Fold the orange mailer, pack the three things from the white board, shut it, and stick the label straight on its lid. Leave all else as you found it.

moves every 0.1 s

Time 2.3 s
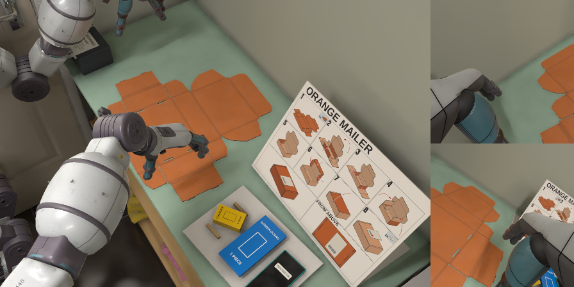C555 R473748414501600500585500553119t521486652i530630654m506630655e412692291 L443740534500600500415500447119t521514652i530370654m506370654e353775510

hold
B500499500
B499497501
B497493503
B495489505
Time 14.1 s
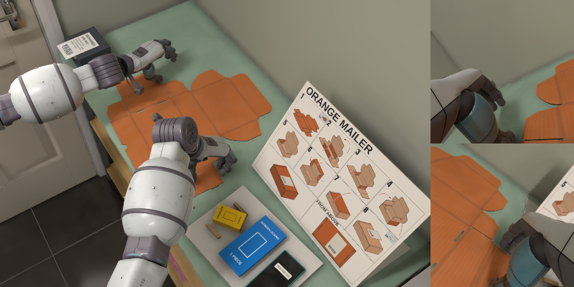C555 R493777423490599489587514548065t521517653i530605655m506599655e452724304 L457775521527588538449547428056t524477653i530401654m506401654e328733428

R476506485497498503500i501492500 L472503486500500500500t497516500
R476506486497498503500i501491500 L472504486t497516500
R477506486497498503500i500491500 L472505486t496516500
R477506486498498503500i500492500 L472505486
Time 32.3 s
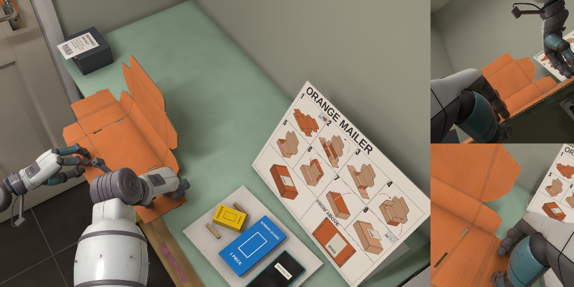C555 R463778404492599509584502554038t522530653i529582655m506596652e445729268 L408782434571553546456585471010t522462653i530433655m506431654e249741413

Ri500492499 Lt500492498i500507498m500501499
Rt500504500i500491499 Lt501480495i499514495m500503497
Ri500490499 Lt503471490i499521491m501507495
Rt500503500i500492499 Lt503472490i499522490m501509495
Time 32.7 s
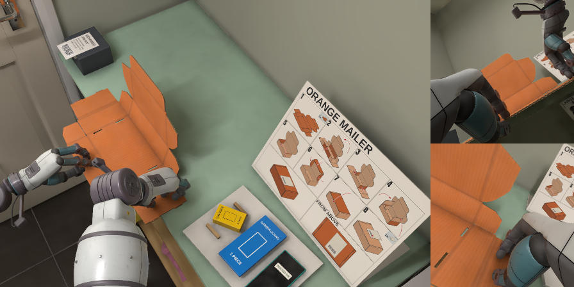C555 R463778404492599509584502554030t522535653i529575655m506597652e445729268 L408781434571552547456585471002t522456652i531434655m506433654e249741413

Rt500503500i500493499m500503502 Li498524489m501510495
Rt500503500i500492499 Lm500510495
Rt499503500
Rt499503500i500496500m499503503
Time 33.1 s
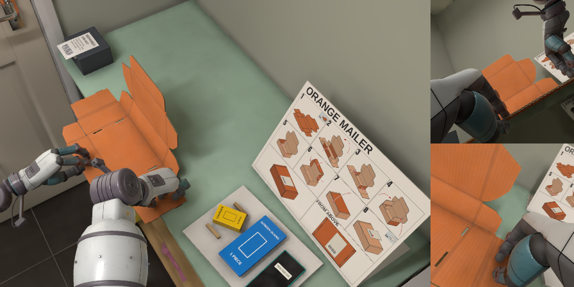C555 R463778404492599509584502554025t522538653i529568655m507598651e445729268 L408781434572552547457586472001t521455652i529435655m506433654e249741413

Rt499504500
Rt499504500m499503503
Rt500505500
Rt500506500
Rt500507499
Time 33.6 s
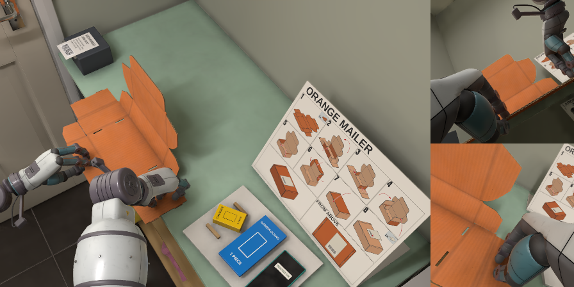C555 R463778404492599508584502554021t522540654i529565655m506599652e445729269 L408781434572551547457586472001t521455652i529435655m506433654e249741413

Rt500508499
Rt500507499
Rt500505500
Rt500504500
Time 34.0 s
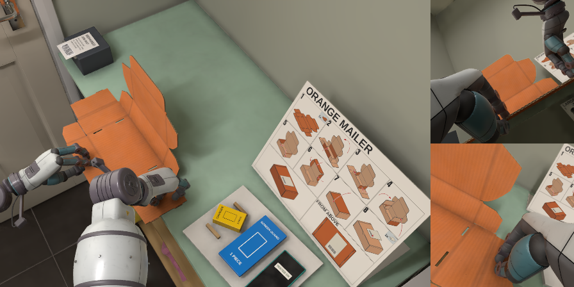C555 R463778404492599508584502554014t522547654i529565655m506599652e445729268 L408781434572551547457586472000t521455652i529435655m506433654e249741413

Rt500501499
Rt501512495i500491497m500498502
Rt502523490i499484493m500494501
Rt503529487i499480491m500492501
hold
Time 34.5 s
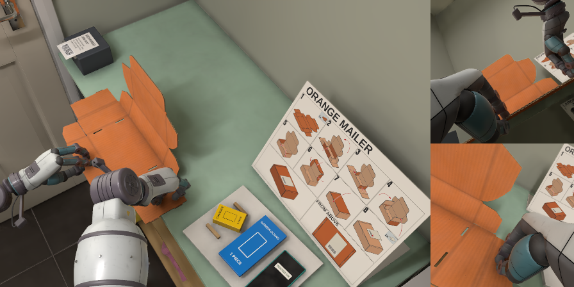C555 R463778404492599509584502554007t520552651i529564654m507597651e445729269 L408781434572551547457586472000t521455652i529435655m506434653e249741413

Rt505525489
hold
Rt506519491
R501501501500500500500t507515493 L501501501500500500500
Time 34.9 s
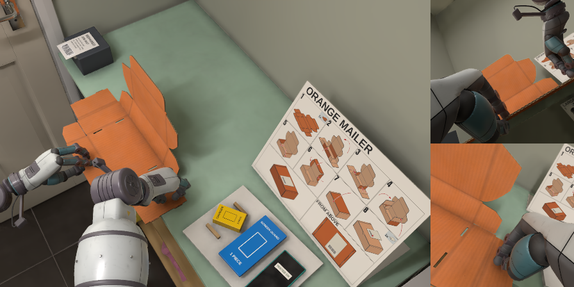C555 R463778404492599509584502554000t517564647i531558652m507596651e445729268 L408781434572551547457586472000t521455652i529435655m506434654e249740413

Ri498487493
Rt507512494i498488494
Rt507513494i500488494m500497500
Ri502488495 L500502500
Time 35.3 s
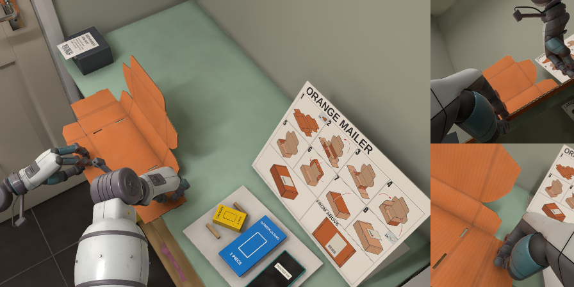C555 R464778404493599509584501555000t517568645i532553650m506590652e445729269 L408780434572550547458586472000t521455652i529436655m506435653e249741413

Rt504504498i498497499m500500501
Rt502495503i498503502m500503501 Li499523489m501507496
Rt501480509i499513505m499501502
R498505498499500501500t501482508i500511504m499498502 L499504499499500502500
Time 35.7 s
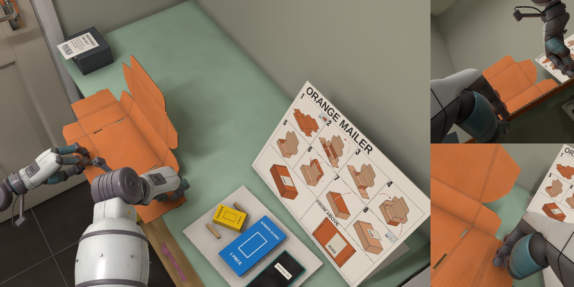C555 R464778405493599509584501554000t517565647i532556652m506590653e446729269 L408780435572551547458586472000t521455652i530436655m506435653e249740413

R496511496498500503500 L498506499498500503500
R494517495498501505500m500496500 L497507499498500504500
R494518495498501505500m500496500
Rm500497501
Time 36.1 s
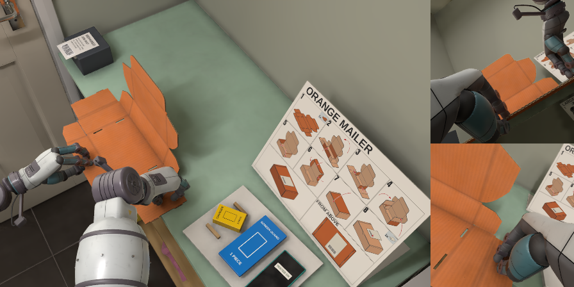C555 R464778404491599509584503554007t518551653i533565655m506591653e445729269 L408781434571552547456585471000t522455652i530435655m506434653e248740413

Rt501500500i499500500m500498502 L500503500498500503500
R495511495 L501500500
R498495495t501501500m499498502 L501497500498500503500
R505482496499498505500t501501500i499499499m499498502 L502495501498499503500
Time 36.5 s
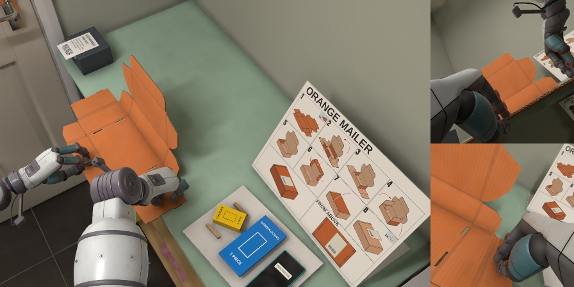C555 R463778404492599508584503554009t519551653i532565655m507593653e446729268 L408781434571554546455584470000t522455652i530435655m506434653e248740413

R519477504501492504500t502506498i499494498m499500501 L503493501498499503500
R530479511503485502500t503518493i498487495m500498499e523475499 L503492502498500504500
R535490514504482501500t501498500i499500500m500499500e523474500 L504493502495500508500
R536494515504481501500t501498501m500496500e521476502 L504493503493500510500
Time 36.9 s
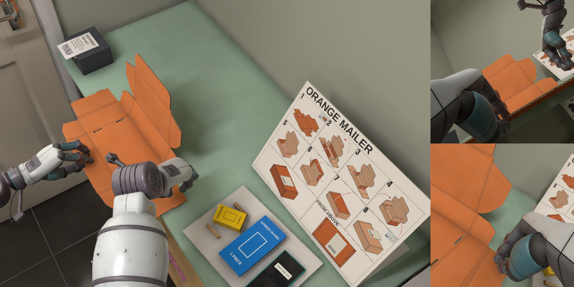C555 R472770406487599508573504568003t519553652i531564655m506590654e453721268 L409777435567559545451581467000t522455652i530436655m506435653e248740413

R537494515505481501500i500501500m500496500 L503496501495500508500
R538494515505480501500m500496500
R538495514505480501500m500496500
R537494515505481501500m500496500 Li498524489m500506498
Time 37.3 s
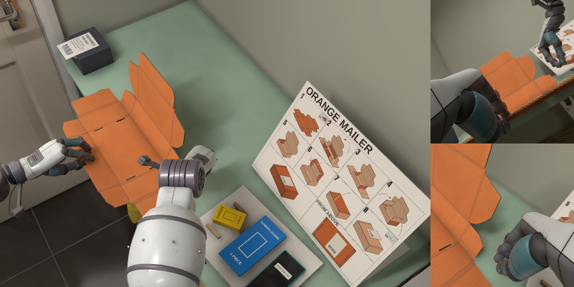C555 R487767413484598509552500585004t519551653i531565655m506586654e461713272 L409776435563565543446576464000t522455652i530436655m506435653e248739414

R532495518505481501500t502501500i499499500m500496500
R523498523505481500500m500496500
R507502533503481500500m500496500
R493505542501481500500m500496500
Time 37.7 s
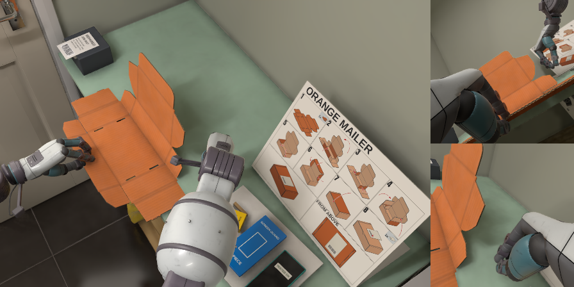C555 R496765422480597510528496596001t519551653i530565655m506580654e465709283 L409776435563564543446576464000t522456652i530437655m506435653e248739414

R482507548500481500500m500496500
R476509548500481500500m500496500
R471509547500483500500m500496500
R468507544501486500500m500496500
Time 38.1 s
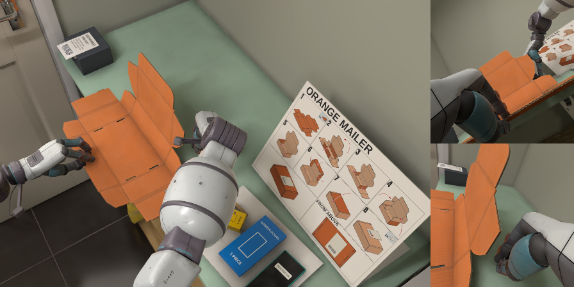C555 R487768441478597505502495600000t520551653i530565655m506576654e463710307 L409776435563564543446576464000t522456652i530437655m506435653e248739414

R464507540500489500500m500496500
R462507532500492500500m500496500
R465503515500495499500m500495500e495504509
R469501498m500495500e500506489
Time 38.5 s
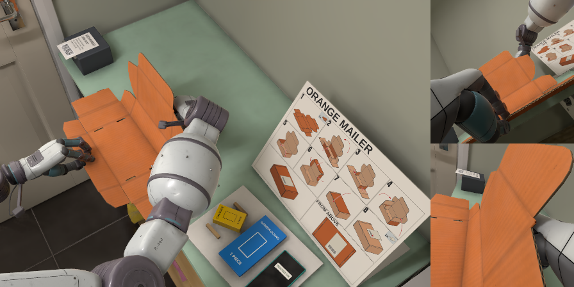C555 R472770454478597502489495599000t520551653i530565655m506571654e458712319 L409776435564565542447576464000t522456652i530437655m506435654e248739414

R472500486m500495500e502507477
R473500482m500501500
R471499480501500496500t502504499i499497499m500500499
R469500480501500492500m500501500
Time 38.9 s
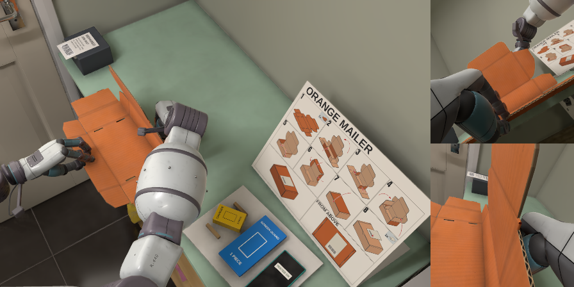C555 R461769448480598503489495599000t519552653i530565655m506568654e459714309 L409776435564565542446576464000t522456652i530437655m506436653e248739414

R468502481501500489500t502505499i500496498m500499500
R472503483501501488500t503516494i500488495m500496498
R478505487501500491500t505526489i499481492m501492496
R484506491t505528487i499479490m501492496
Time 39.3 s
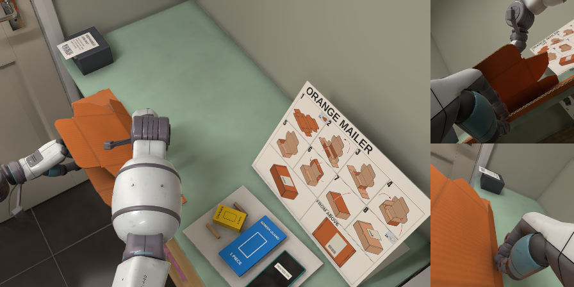C555 R451769441496600505489495599000t519555652i530565655m506566653e459717299 L409776435563565542446576464000t521456652i530438655m506436653e248739414

R487509493500500498500
R489512493
R490514493
R491516493
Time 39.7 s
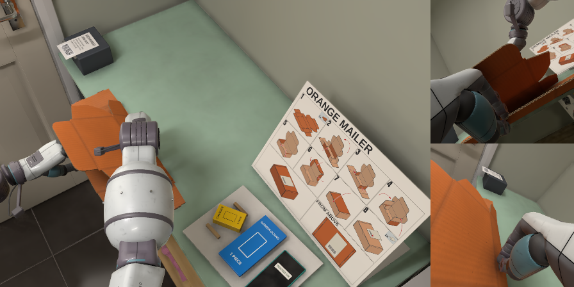C555 R448770439499600507489493599000t516556651i525566655m506566653e458718297 L409777435563565542446576464000t521457652i530439654m506437653e248739414

R490519493498499501500i504478491
R490522494 Lt504473490m501503498
R489525493
R488527493
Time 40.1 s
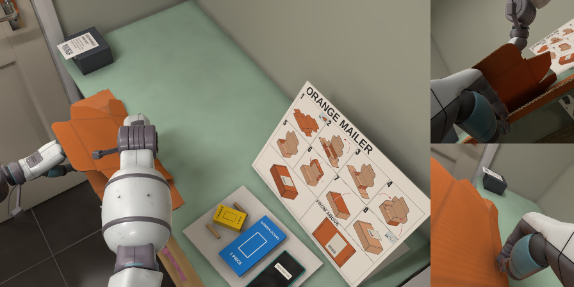C555 R448771439499600508490492599000t517556651i525567655m506567653e457719295 L409777435563565542446576463000t521457652i530439654m506437653e247739414

hold
R489525494
hold
hold
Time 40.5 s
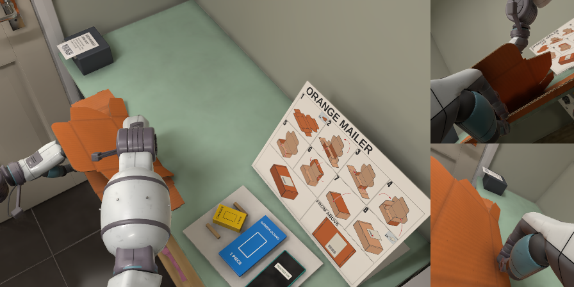C555 R447772438499600509490491599000t517556651i525567655m506567653e457719295 L408777435563565542446576463000t521457652i530439654m507437653e247739414

hold
hold
hold
hold
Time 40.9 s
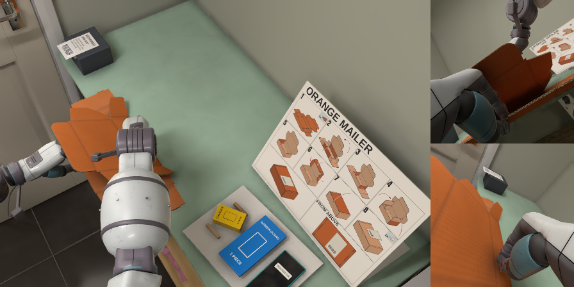C555 R447772438499600509490491599000t517556651i525567655m506567653e457720294 L408777435563565542446576463000t521457652i530439654m507437653e247739414

R490523495
R490525495 Lt505473490m500502499
R490526495
R490527494
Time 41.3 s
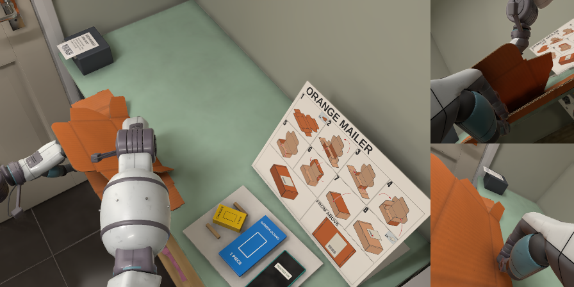C555 R447773438499600509490491599000t517556651i525567655m506567653e457720294 L409777435563565542446576463000t521457652i530439654m507437653e247739414

R490527494
R490527494
R490528494
R490528494
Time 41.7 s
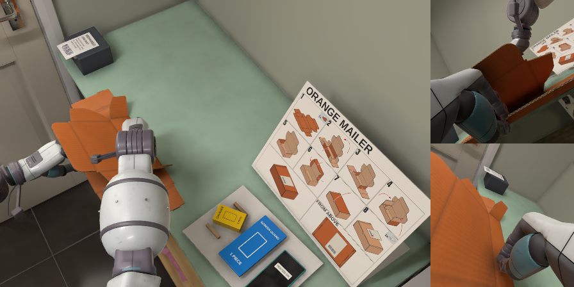C555 R446773438499600509490491599000t517556651i525567655m506567653e456720294 L409777435563565542446576463000t521457652i530439654m507437653e247739414

R490527494
R490527494
R490527494
R490527494
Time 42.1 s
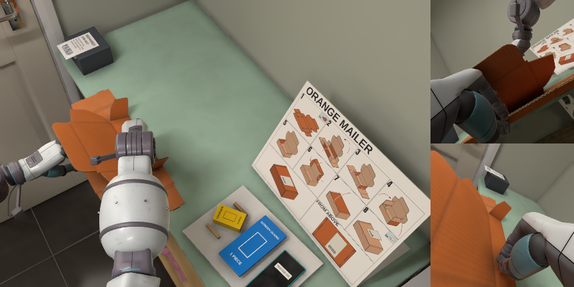C555 R446774437499600509490491599000t517556651i525567655m506567653e456721294 L409777435563565542446576463000t521457652i530439654m507437653e247739414

R490528494
R490528494
R490529494
R489530493
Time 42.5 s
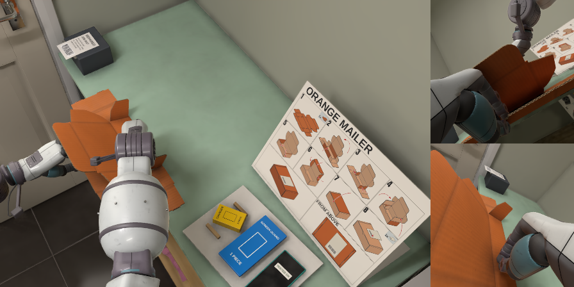C555 R446775437499600509490491599000t517556651i525567655m506567653e456721294 L409777435563565542446576463000t521457652i530439654m507437653e247739414

hold
hold
hold
hold
R491527496493491501500 Lt506473489
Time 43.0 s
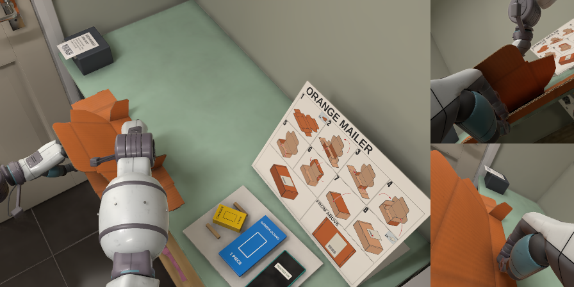C555 R446775437499600510490490599000t517556651i525567655m506567653e456721293 L409777435563565542446576463000t521457652i530439654m507437653e247739414

R493525498493483501500
R496523500492478501500
R498521502493479502500
R504517505493484503500
